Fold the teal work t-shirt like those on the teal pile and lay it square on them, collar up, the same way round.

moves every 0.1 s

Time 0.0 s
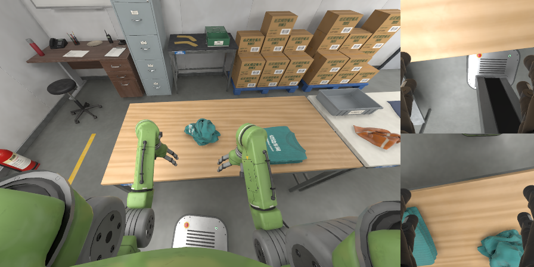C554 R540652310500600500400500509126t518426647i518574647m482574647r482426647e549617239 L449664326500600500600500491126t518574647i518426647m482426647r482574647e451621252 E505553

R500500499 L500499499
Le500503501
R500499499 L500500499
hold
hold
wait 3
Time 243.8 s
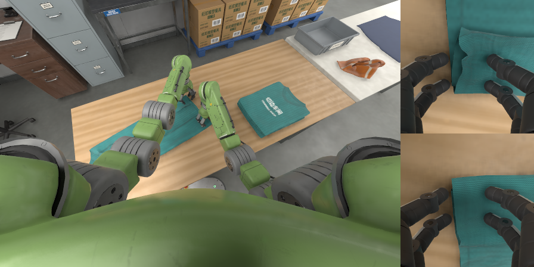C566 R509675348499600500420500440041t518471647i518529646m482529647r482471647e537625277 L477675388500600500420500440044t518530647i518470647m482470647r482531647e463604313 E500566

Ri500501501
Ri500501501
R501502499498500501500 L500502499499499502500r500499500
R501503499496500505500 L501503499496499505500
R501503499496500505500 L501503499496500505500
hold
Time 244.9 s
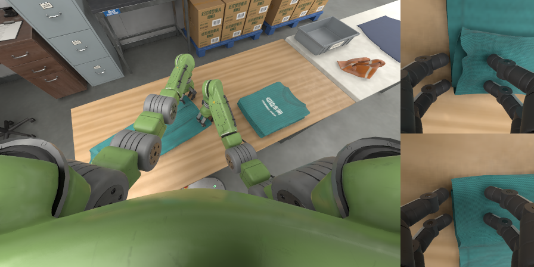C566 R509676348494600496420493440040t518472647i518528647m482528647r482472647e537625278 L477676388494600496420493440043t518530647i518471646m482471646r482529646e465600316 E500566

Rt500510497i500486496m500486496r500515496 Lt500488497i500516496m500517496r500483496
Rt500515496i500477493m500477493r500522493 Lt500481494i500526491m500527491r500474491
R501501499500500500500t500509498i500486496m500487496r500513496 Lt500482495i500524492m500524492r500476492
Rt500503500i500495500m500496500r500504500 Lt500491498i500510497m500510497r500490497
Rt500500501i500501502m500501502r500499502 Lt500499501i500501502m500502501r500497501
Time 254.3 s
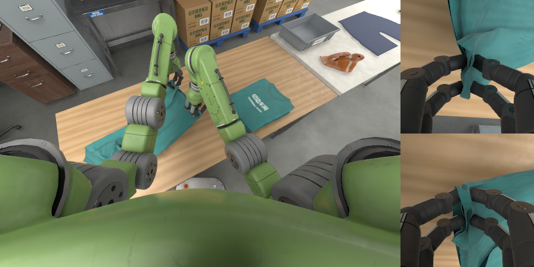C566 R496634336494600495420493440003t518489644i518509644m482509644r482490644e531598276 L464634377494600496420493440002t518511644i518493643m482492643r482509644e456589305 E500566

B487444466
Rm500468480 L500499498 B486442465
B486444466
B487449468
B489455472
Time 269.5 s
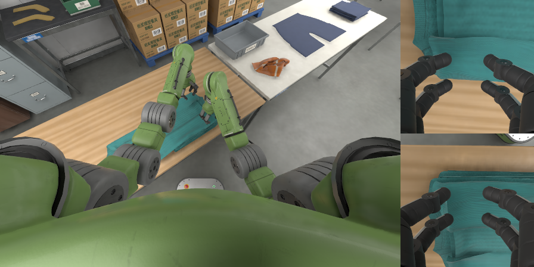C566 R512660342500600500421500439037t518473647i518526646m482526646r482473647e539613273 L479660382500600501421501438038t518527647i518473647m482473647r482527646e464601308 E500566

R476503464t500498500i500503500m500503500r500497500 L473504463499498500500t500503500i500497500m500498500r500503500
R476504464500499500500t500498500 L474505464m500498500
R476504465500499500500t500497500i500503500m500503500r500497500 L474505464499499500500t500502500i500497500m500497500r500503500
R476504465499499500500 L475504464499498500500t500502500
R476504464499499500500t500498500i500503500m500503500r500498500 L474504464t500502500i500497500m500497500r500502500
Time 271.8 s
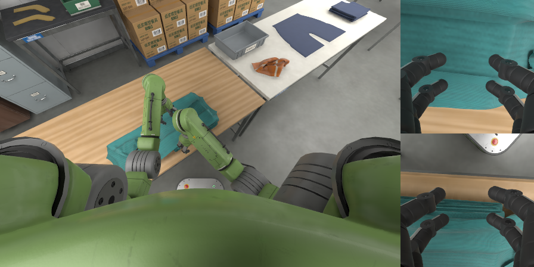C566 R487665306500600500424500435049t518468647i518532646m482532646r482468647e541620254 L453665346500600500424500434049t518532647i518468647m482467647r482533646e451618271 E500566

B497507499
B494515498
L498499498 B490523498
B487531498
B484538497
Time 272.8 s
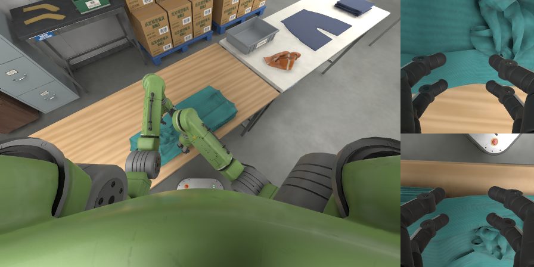C566 R487665306500600500424500435049t518467647i518532646m482532646r482468647e540620254 L453665346500600500424500434049t518532647i518468647m482467647r482533646e451618271 E500566

B474563494
B474562495
B474561495
B475559495
B476557494
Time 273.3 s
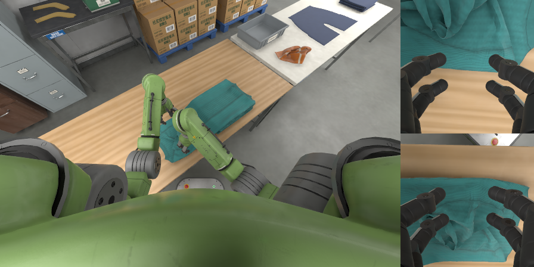C566 R488665307501600500424501435049t518467647i518532646m482532646r482468647e541620254 L453665347500600500424500434049t518532647i518468647m482467647r482533646e451618271 E500566

B478553495
B480548496
B483541496
B485535496
B488528497
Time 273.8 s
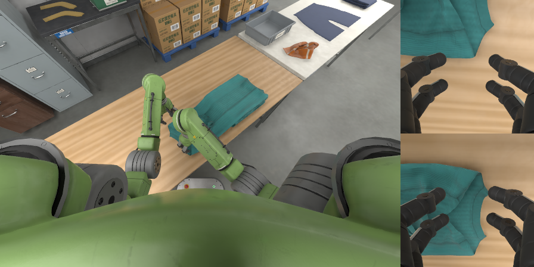C566 R488665307501600500424501435049t518467647i518532646m482532646r482468647e542620254 L454665347500600500424500434049t518532647i518468647m482467647r482533646e452618272 E500566

B491520498
B495512499
hold
hold
B500500500
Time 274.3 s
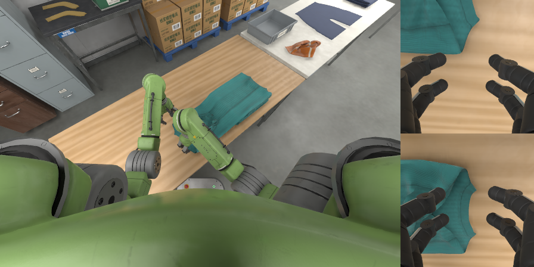C566 R488665307501600500424501435049t518467647i518532646m482532646r482468647e541620254 L454665347500600500424500434049t518532647i518468647m482467647r482533646e452618271 E500566

R501501499 L501501499
R500503498 L500503498t500499500i500501500
R501507498501499499500 L502507498501501499500t500496499i500506499m500506499r500494499
R504512499 L504511499501502499500t500498500i500502500m500502500r500498500
R506516499501499499500 L506516500501502499500t500496499i500505499m500506499r500494499
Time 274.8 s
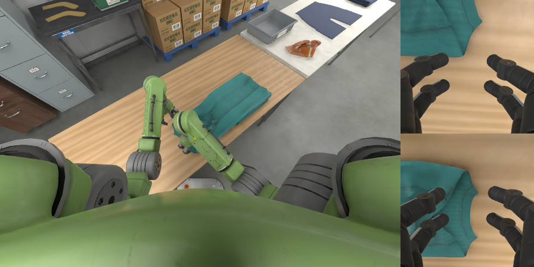C566 R489668307501600501425502434049t518467647i518532646m482532646r482468647e542622254 L454668347501600501424501435043t518530646i518471646m482470646r482530646e451620271 E500566

R507520499502499498500 L508519501502502498500t500491498i500513497m500513497r500487497
R506521499502499498500 L507521500502502498500t500499500i500502500m500502500r500498500
R505521499502499499500 L505521499502502498500t500495499i500507499m500507499r500493499
R504521499502499499500 L504521499502502498500t500503502i500495502m500495502r500505502
R502522499501499498500 L502521499502502498500t500502501
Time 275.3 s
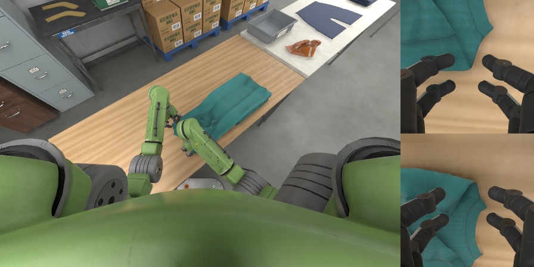C566 R491680307504600504426506433049t518467647i518532646m482532646r482468647e543627251 L457680347504600503421505439031t518524646i518478645m482478645r482522645e451625268 E500566

R501522499501499498500 L501522499502502499500
R500521499 L501521499
R501518499 L501518499501501500500
R501514499 L501514499
R501509499 L500509499
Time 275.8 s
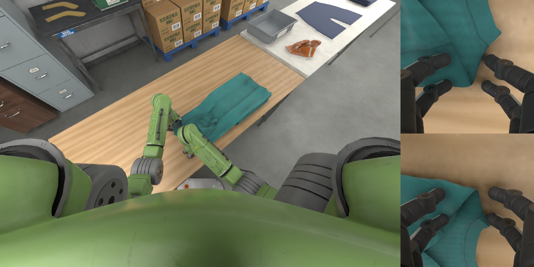C566 R492691306506600505427508432049t518467647i518532646m482532646r482468647e544630251 L458690347505600505420507441038t518527647i518473647m482473647r482527647e451629267 E500566

R500505499 L500505499
hold
R501503499r500499500 Li500499500
Rm500502501
Ri500502501 Lr500501500
Rt500503500i500499501m500499501r500502500 Lt501498500i500502500m500501500r500499500
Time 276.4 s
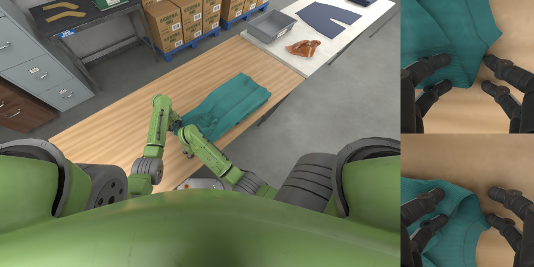C566 R491691307505600505427507432049t518467647i518532646m482531646r482467647e544630251 L457691348505600505420508441038t518527646i518473646m482473646r482527646e451629268 E500566

R502503500499500501500t500506499i500492499m500492499r500509498 L501503499499500501500t500495499i500508498m500508498r500492498
R503504501t500514497i500481496m500481496r500520495 L502503500498500502500t500487496i500519494m500519494r500481494
R504503501499500501500t500523492i500467488m500468488r500533488 L502503500t500478492i500531487m500531487r500469487
R503502500t500527490i500465484m500465484r500537484 L502502500t500477491i500532485m500532485r500469485
R502501500t500519493i500477490m500477490r500524490 L502500500t500484494i500521491m500521491r500480491
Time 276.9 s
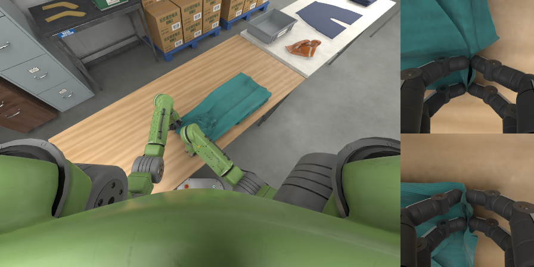C566 R492692307504600503427505432001t518488641i518505638m482508639r482492639e544631250 L458692348504600503420505441000t518510641i518494640m482492640r482508640e451629268 E500566

R502500501t500510498i500490497m500487496r500513496 Lt500492498i500511497m500514495r500486495
R503500501t500505500i500495500m500493499r500507499 L501500500t500494499i500509498m500511497r500488497
R503500501t500491505i500510507m500509506r500491506 L502500501i500508498r500489497
R503501501t500496502i500504504m500503503r500497503 L503500501t500494499i500507498m500510497
R503501502t500501500i500497500m500496500r500503500 L503501501t500492498i500509497m500512496r500487495
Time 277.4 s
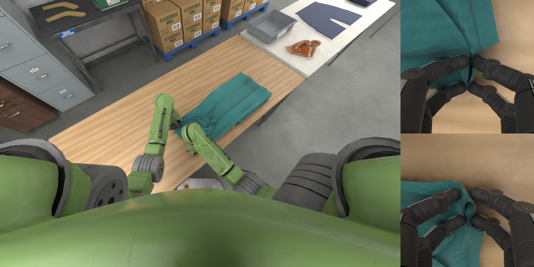C566 R493692308503600503427505432009t519486644i518511644m482512644r482490643e544631251 L459692349504600503420505441000t518510644i518495642m482492643r482508643e452628270 E500566

R504502502t500506498i500489496m500489496r500509497 L502501501t500490497i500511496m500515494r500485494
Rt500508497i500486494m500486494r500512495 L502501501t500487494i500515493m500518491r500481491
R503501501t500514494i500479489m500477488r500522489 L502501501t500485493i500518491m500521489r500478489
R503501501t500518492i500474485m500472484r500526485 L502501501t500482491i500522488m500525486r500475486
R503501501t500520490i500472482m500470482r500529483 L503501501t500478488i500527483m500530481r500470481
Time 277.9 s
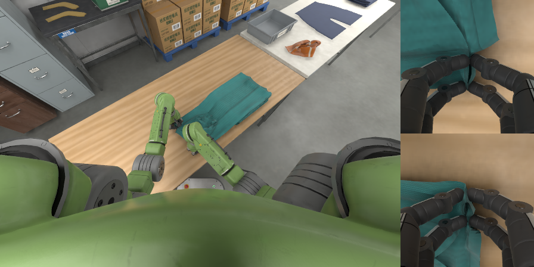C566 R494692309503600503427505432000t519490643i518506643m482509643r482493643e545631251 L460692349504600504420505441000t518510645i518495643m482492643r482508644e452628270 E500566

R503501501t500520489i500471481m500469481r500529482 Li500528482m500531480r500469480
R503501501t500520489i500470481m500468481r500530482 L502502500t500477487r500468480
R503501501
Rm500468480
Rt500521489i500470480r500530481
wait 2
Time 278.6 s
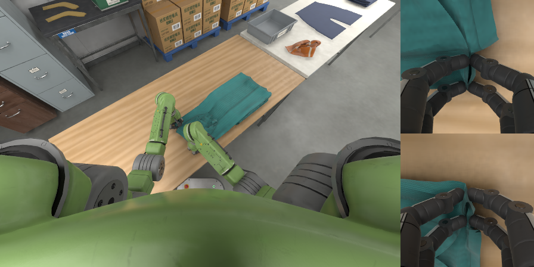C566 R495692310503600503427505432000t519490644i518506643m482508644r482493643e545631251 L460692350504600504420505441000t518509645i518495643m482492643r482508644e452628271 E500566

R501499500i500469480r500531481 L501499500
R502496500 L502495500
R502490500501500501500 L502490500
R502483500502500501500 L502483500501500501500i500529481
R503476500503500501500 L503476500502499501500
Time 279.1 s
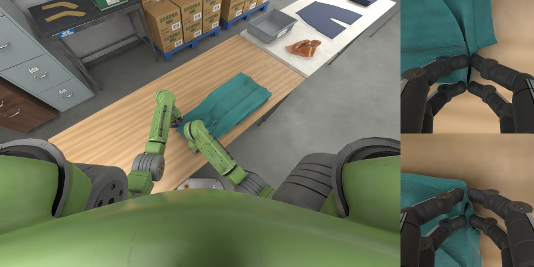C566 R496686310502600505427505432000t519490644i518506644m482509644r482493644e545630250 L461686349503600504420505441000t518509645i518494643m482492643r482508644e452627270 E500566

R504472501503500502500 L504471501502500501500
R505470503503500502500r500531480 L505470503502500500500
R506471504503500500500 L506471504502500500500
R506472504503500499500 L507471505
R507472504503500499500 L508472505501500500500m500532480
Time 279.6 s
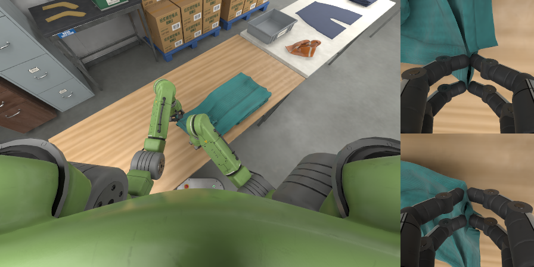C566 R499670313501599511427508433000t519490644i518506644m482508644r482493644e547626248 L464670352502600508420507441000t518509645i518494643m482492644r482508644e453622271 E500566

R509472505503500500500 L508472505501500499500
R510472506502500500500 L509472506502500499500
R510473506503500499500e500486500 L510472507e502495505
R510473507503500499500e500492500 L511473507501500499500e504490512
R511474507503500499500 L512473508501500499500
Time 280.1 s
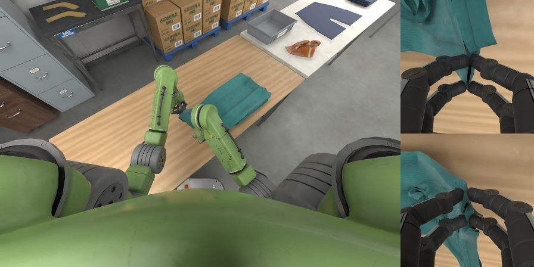C566 R504656317501599517427512433000t519490644i518506644m482508644r482493644e547621248 L469656356504599511420510441000t518509645i518494643m482492644r482508644e455617276 E500566

R512474508503500499500 L512474508
R513475509503500499500 L512474508502500500500
R513475509502500500500 L513474509502500499500
R514476509502501500500 L514476510
R514477510503501499500e497495507 L515476511502500499500
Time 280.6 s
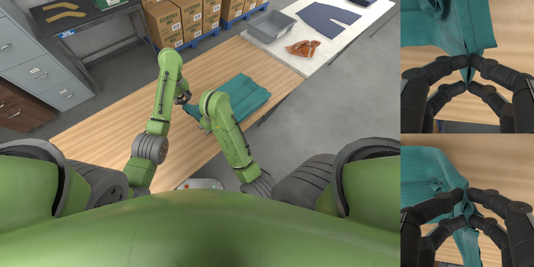C566 R512643322502598521426516434000t519490644i518506644m482508644r482493644e547615249 L477643362505599513420512441000t518509645i518494643m482492644r482508644e458609283 E500566

R515477512503500499500e496497508 L515477511e504495507
R515478512502500500500 L515478511502500499500
R513482509502500500500e498495507 L513481510
R510486507502500499500e498499507 L510485507501500500500
R507490505 L507490504
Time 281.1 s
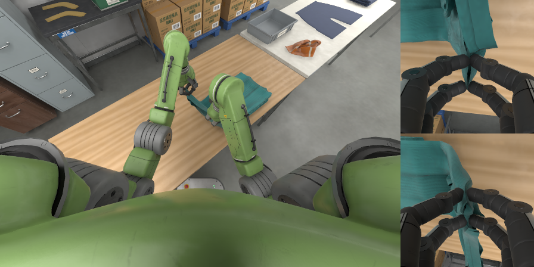C566 R518632328502597525427519435000t519490644i518506644m482508644r482493644e545613253 L484632367506599516420514441000t518509645i518494643m482492644r482508644e461602289 E500566

R504494502 L504494502
hold
R500499499 L500499499
L500499499
R500499499501500500500
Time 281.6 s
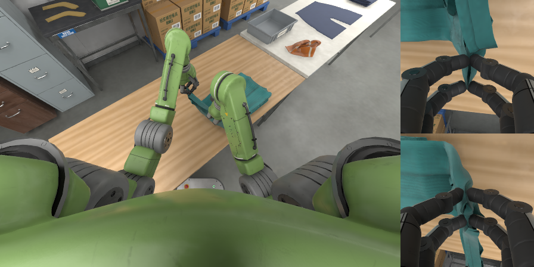C566 R519631329502597525427519435000t519490644i518506644m482508644r482493644e545612254 L484631368506599516420514441000t518509645i518494643m482492644r482508644e462601290 E500566

hold
hold
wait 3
L498500498
hold
hold
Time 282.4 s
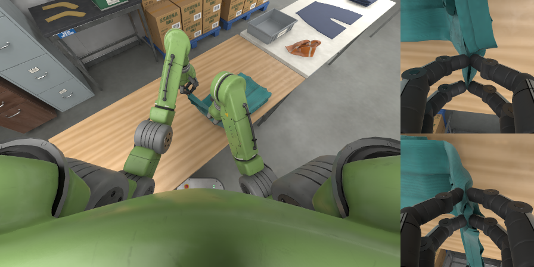C566 R519631329502597526427519435000t519490644i518506644m482508644r482493644e545612253 L484631368506599516420514441000t518509645i518494643m482492644r482508644e462602290 E500566

L500499499
hold
L500499499
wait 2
B501499500
B504495500
B510488500
B517480500
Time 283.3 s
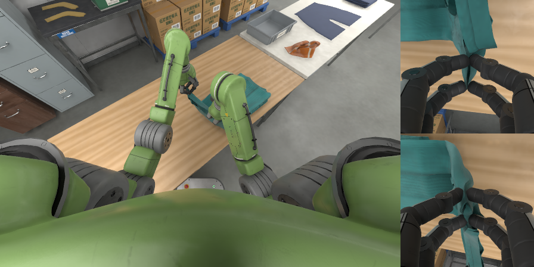C566 R520631329503596526427520435000t519490644i518506644m482508644r482493644e547612255 L485631369506598516420515441000t518509645i518494643m482492644r482508644e464602291 E500566

B523472500
B529466501
B534460501
B538455500
B540452500
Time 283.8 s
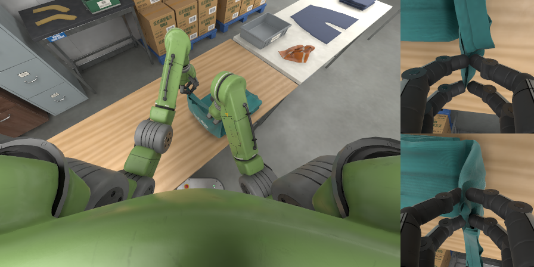C566 R520631329502597526427519435000t519490644i518506644m482508644r482493644e545612254 L484631368506599516420514441000t518509645i518494643m482492644r482508644e462601291 E500566

B542450501
B542449501
B542450500
B541451500
B539454501
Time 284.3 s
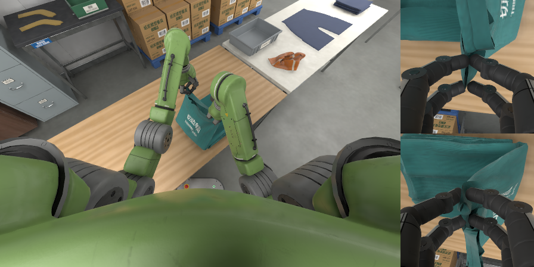C566 R519631329502597526427519435000t519490644i518506644m482508644r482493644e545612253 L484631368506599516420514441000t518509645i518494643m482492644r482508644e462601290 E500566

B534459501
B530464500
B525470500
B519477500
B512485500
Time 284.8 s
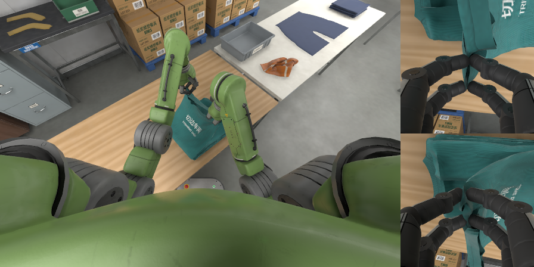C566 R519631328502597526427519435000t519490644i518506644m482508644r482493644e544612252 L483631367505599516420514441000t518509645i518494643m482492644r482508644e461601289 E500566

B506493500
hold
hold
hold
hold
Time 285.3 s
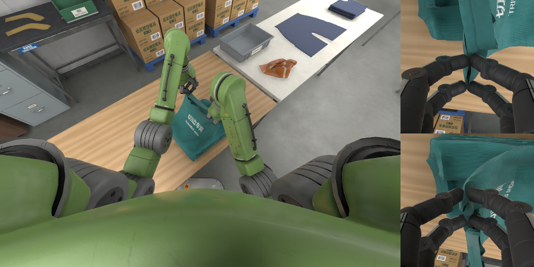C566 R519631329502596526427519435000t519490644i518506644m482508644r482493644e546612254 L484631368506599516420514441000t518509645i518494643m482492644r482508644e463601290 E500566

hold
hold
hold
hold
hold
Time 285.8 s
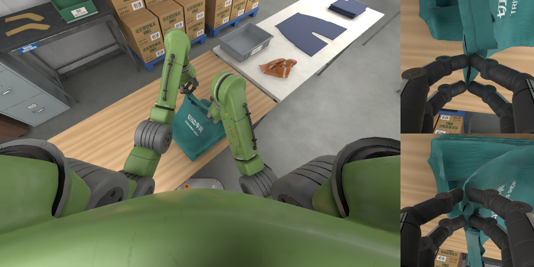C566 R519631329502597526427519435000t519490644i518506644m482508644r482493644e545612253 L484631368506599516420514441000t518509645i518494643m482492644r482508644e462601290 E500566

hold
hold
hold
hold
hold
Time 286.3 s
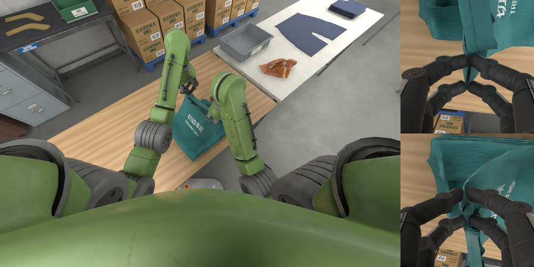C566 R519631329502597526427519435000t519490644i518506644m482508644r482493644e545612253 L484631368506599516420514441000t518509645i518494643m482492644r482508644e462601290 E500566

hold
hold
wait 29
R501501500 L501501500
R502503501 L502503501
R504505502499500500500 L505505502499500500500
